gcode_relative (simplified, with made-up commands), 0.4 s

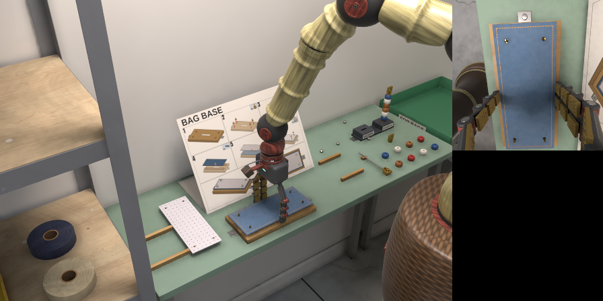R 543 17 32, -1 1 -100, 91 -43 -1, 99. Base. Camera 42 965 975, 47 -68 -57, -84 -54 -4

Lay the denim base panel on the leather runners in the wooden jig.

G91 G1 X0.3 Y-0.1 Z0.1 A0.0 B0.0 C0.0 S114.0
